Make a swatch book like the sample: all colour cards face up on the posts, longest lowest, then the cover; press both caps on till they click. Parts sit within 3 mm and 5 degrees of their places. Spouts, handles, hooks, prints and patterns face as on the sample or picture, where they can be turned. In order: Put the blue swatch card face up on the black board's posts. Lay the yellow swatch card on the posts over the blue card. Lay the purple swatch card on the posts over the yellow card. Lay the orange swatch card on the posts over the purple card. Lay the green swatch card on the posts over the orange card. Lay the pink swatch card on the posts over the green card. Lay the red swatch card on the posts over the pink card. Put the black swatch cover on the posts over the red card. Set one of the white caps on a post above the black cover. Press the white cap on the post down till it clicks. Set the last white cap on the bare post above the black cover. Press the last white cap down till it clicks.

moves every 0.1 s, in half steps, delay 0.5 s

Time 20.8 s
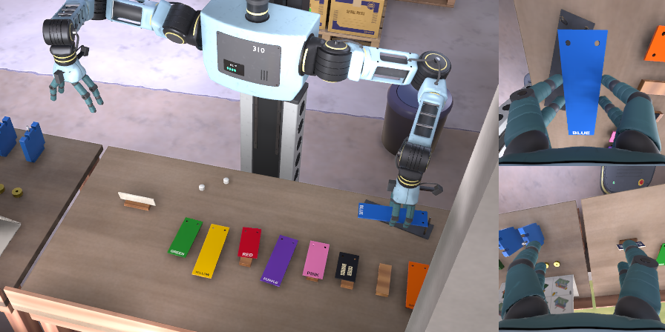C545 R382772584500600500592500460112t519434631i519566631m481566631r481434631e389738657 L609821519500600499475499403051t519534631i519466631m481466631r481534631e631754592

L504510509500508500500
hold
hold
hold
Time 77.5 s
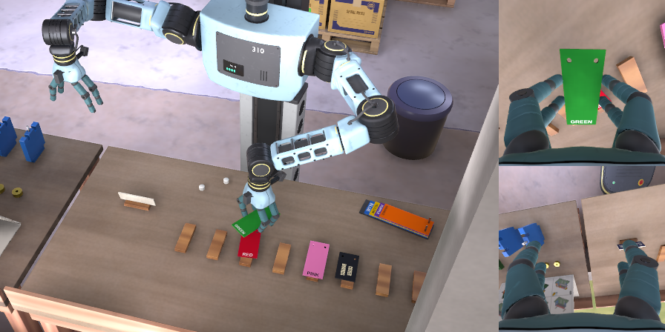C545 R382772584500600500592500460112t519434631i519566631m481566631r481434631e389738657 L516820515499600499558500419051t519534631i519467631m481467631r481534631e588741528

L651500517501550498500
L651500517499548497500
L651500517499548497500
L652502520499548497500
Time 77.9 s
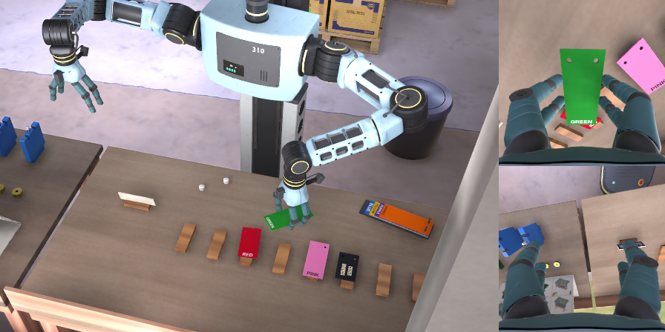C545 R382772584500600500592500460112t519434631i519566631m481566631r481434631e389738657 L539820517499600500536500407051t519534631i519467631m481467631r481534631e609744541

L653502518501548498500e541532633
L653502518502548497500e529530625
L653502518501548498500
L652504520499550497500
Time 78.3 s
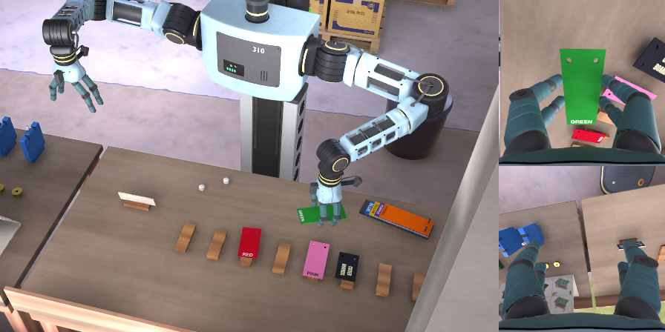C545 R382772584500600500592500460112t519434631i519566631m481566631r481434631e389738657 L562820519499600500510500401051t519534631i519467631m481467631r481534631e624749561

L650506519499548497500
L640510517499544497500e500504573
L624512515499538497500e497506555
L598516513501530498500
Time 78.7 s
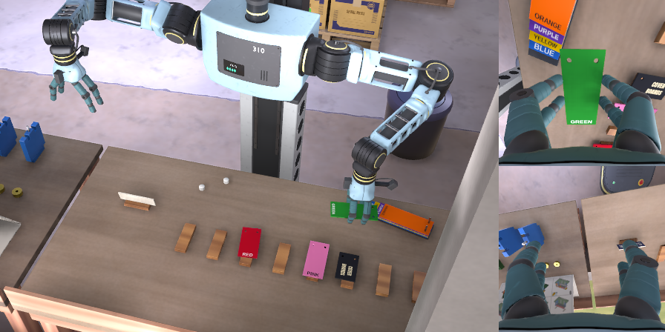C545 R382772584500600500592500460112t519434631i519566631m481566631r481434631e389738657 L585820521499600500485500401051t519534631i519467631m481467631r481534631e630753581

L574516510501524498500
L545514506
L525510506499508497500
L510506503
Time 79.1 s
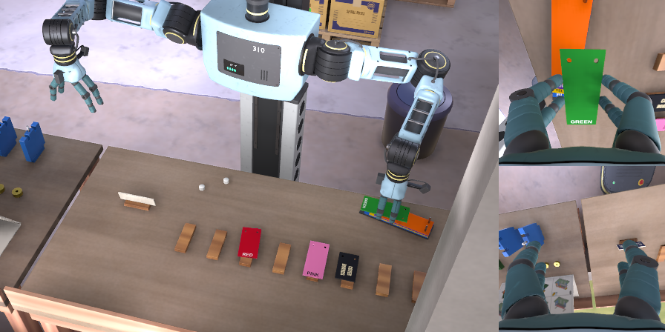C545 R382772584500600500592500460112t519434631i519566631m481566631r481434631e389738657 L606822523499600500462500408051t519534631i519467631m481467631r481534631e631754594

hold
hold
hold
hold
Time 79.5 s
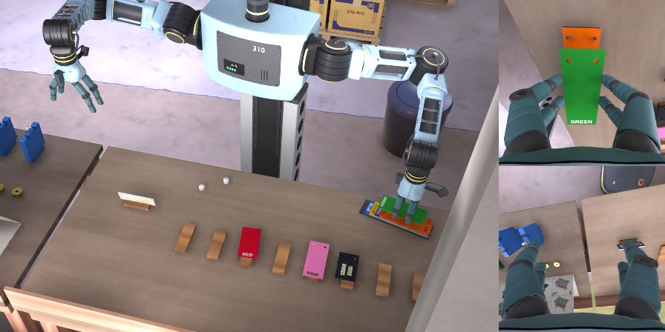C545 R382772584500600500592500460112t519434631i519566631m481566631r481434631e389738657 L615824524499600501452500412051t519534631i519467631m481467631r481534631e631754597

hold
hold
L499500502
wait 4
L499498502
hold
hold
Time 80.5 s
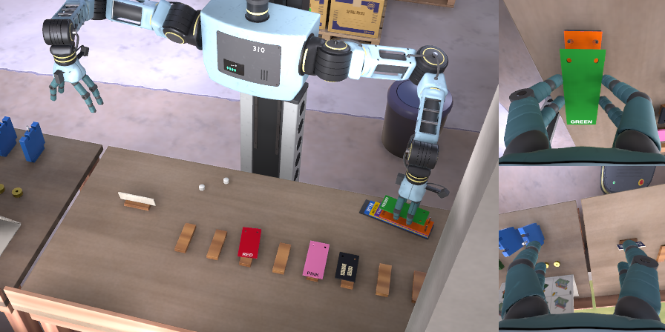C545 R382772584500600500592500460112t519434631i519566631m481566631r481434631e389738657 L615825524500600500452500412051t519534631i519467631m481467631r481534631e631754597

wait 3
L508500498
L516502493
L525502490
L528504489
L522504490
L515506495
L508508498
L504510500
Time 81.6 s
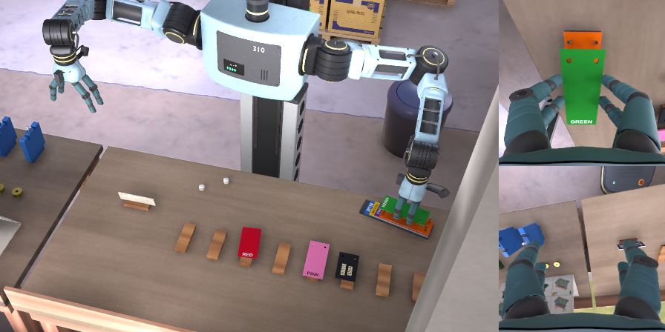C545 R382772584500600500592500460112t519434631i519566631m481566631r481434631e389738657 L616825523500600500452500412051t519534631i519467631m481467631r481534631e631754596

L502510501
L499510502
hold
L499504502
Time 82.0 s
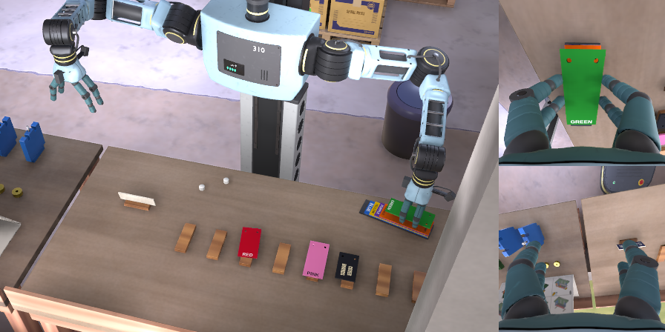C545 R382772584500600500592500460112t519434631i519566631m481566631r481434631e389738657 L620826521500600500452500412051t519534631i519467631m481467631r481534631e631754595

hold
hold
hold
L501506503
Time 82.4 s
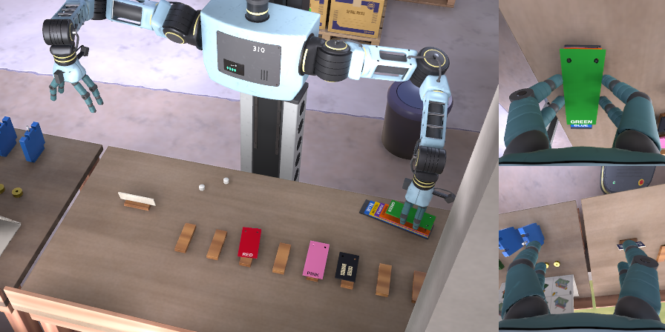C545 R382772584500600500592500460112t519434631i519566631m481566631r481434631e389738657 L620827521500600500452500412051t519534631i519467631m481467631r481534631e631754595

L501512503e499506497
L501518503e499508497
L502520501
L502518501
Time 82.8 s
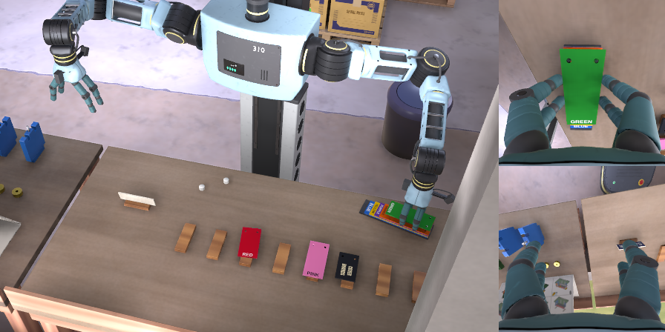C545 R382772584500600500592500460112t519434631i519566631m481566631r481434631e389738657 L620828521500600500452500412051t519534631i519467631m481467631r481534631e631754594

L502514501i500502500m500502500r500498500
Lt500499500i500501500m500501500r500499500
Lt500501500i500499500m500499500r500501500
Lt500504500i500497500m500497500r500503500
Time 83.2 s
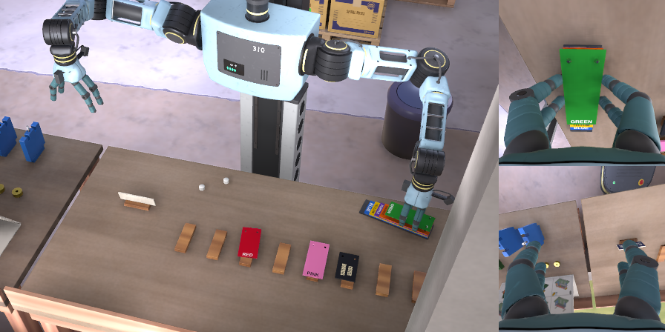C545 R382772584500600500592500460112t519434631i519566631m481566631r481434631e389738657 L620830521500600500452500412051t519534631i519467631m481467631r481534631e631755594

Lt500505500i500496500m500496500r500504500
hold
Lt500502500i500497500
Lm500498500
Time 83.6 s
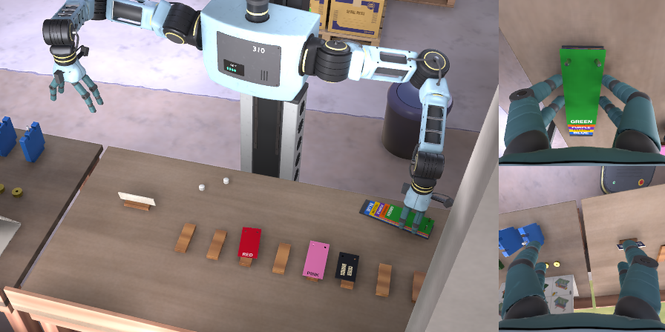C545 R382772584500600500592500460112t519434631i519566631m481566631r481434631e389738657 L620832521500600500452500412052t519534631i519467631m481466631r481534631e631755594

Lr500501500
hold
hold
L499490502
